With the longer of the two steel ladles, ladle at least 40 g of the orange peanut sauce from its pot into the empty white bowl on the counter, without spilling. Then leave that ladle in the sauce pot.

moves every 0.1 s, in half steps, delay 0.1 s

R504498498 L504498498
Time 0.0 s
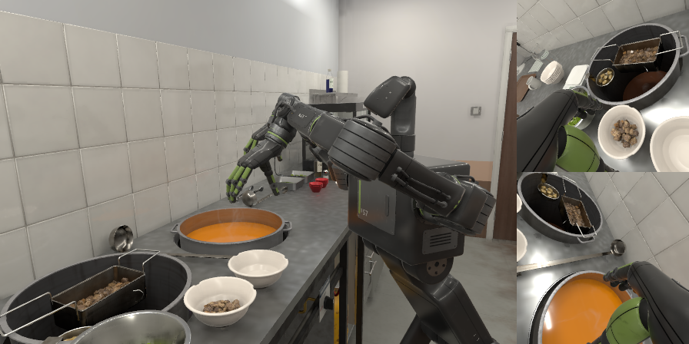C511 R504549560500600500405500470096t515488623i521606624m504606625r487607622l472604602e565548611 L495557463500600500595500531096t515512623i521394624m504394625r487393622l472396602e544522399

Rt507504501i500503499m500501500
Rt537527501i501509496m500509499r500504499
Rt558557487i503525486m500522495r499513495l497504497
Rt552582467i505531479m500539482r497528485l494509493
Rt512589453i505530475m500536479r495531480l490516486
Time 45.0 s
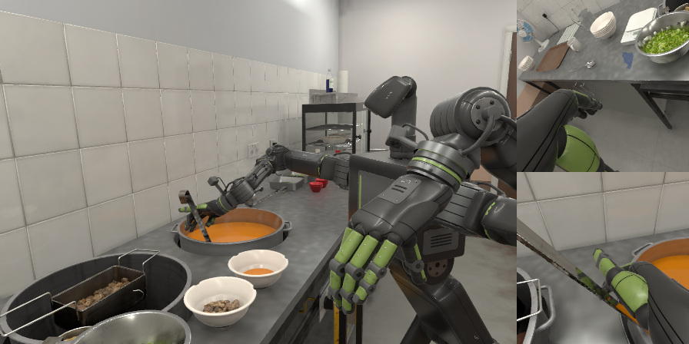C511 R439602532443575466445495583000t565596580i521568617m504598623r488592620l470542545e519553590 L535557349500600500595499531096t515512623i521394624m504394625r487393622l472396602e620552351

R505476531i500503503m500505501r500505501
R514468540i500503502m500505501r500504501
R523462544i500504502m500505501r500504501
R537462546i500504502m500504501r500504501
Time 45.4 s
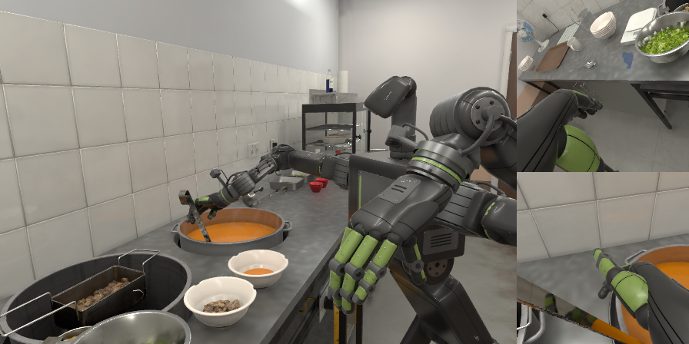C511 R442596540444575466444496583000t565596580i520572621m504604625r488598621l470542545e526553597 L535557350500600500595499531096t515512623i521394624m504394625r487393622l472396602e620552351

R548464545i500504502r500504500
R552474540i500504502r499505500
R549482533i500504502r499505500
R541490526i500504502
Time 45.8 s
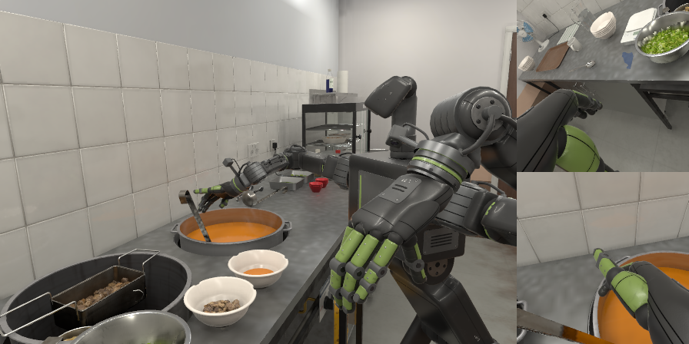C511 R453591548444575466444496583000t565596580i520577623m504606625r487604622l470542545e539557605 L535557350500600500595500531096t515512623i521394624m504394625r487393622l472396602e620552351

R532494522i500504501r500503500
R523498515i500504501
R515498508i500504501
Ri500503501
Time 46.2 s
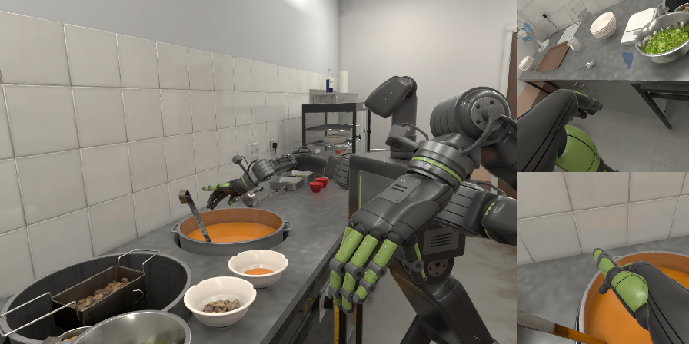C511 R458590551444575466444496583000t565596580i520582625m504606625r487607622l470542545e545559607 L535557350500600500595500531096t515512623i521394624m504394625r487393622l472396602e620552351

Ri500503501
R501500502i500504501
Ri500504501
Ri500504501
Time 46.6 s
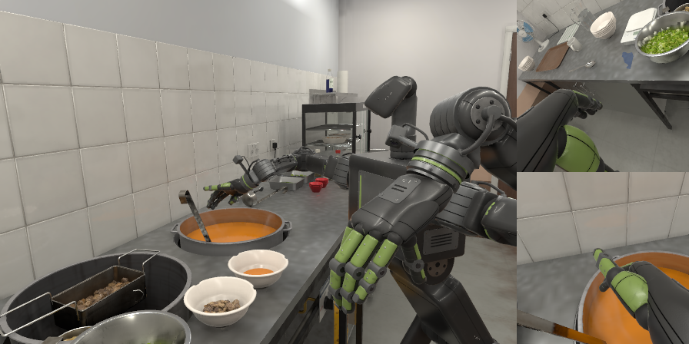C511 R458590552444575466444496583000t565596580i520587626m504606625r487607622l470542545e545559607 L535557350500600500595500531096t515512623i521394624m504394625r487393622l472396602e620552351

Ri500505500
Ri500505500
Ri500505500
Ri500504500
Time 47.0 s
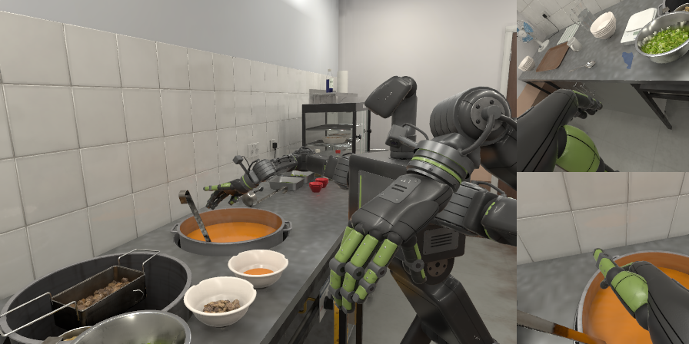C511 R459590552444575466444496583000t565596580i520594627m504606625r487607622l470542545e546559607 L535557350500600500595500531096t515512623i521394624m504394625r487393622l472396602e620552351

Ri500504500
Ri500505499
Ri500506499
Ri500506499
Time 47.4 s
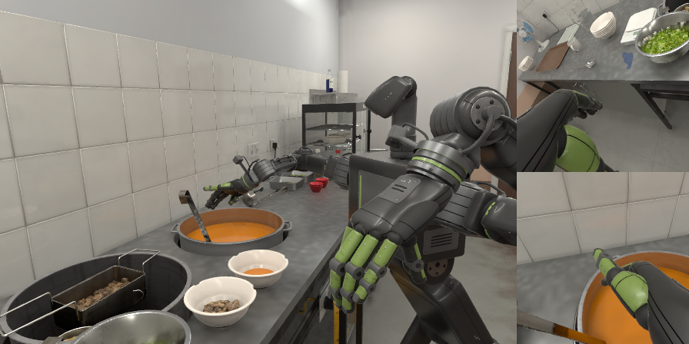C511 R459590552444575466444496583000t565596580i521600626m504606625r487607622l470542545e545559607 L535557350500600500595500531096t515512623i521394624m504394625r487393622l472396602e620552351

Ri500505499
Ri500504499
hold
hold
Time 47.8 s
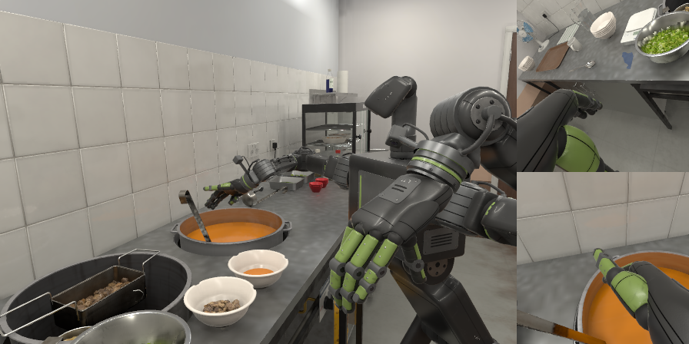C511 R459590552444575466444496583000t565596580i521605625m504606625r487607622l470542545e545559607 L535557350500600500595500531096t515512623i521394624m504394625r487393622l472396602e620552351

done
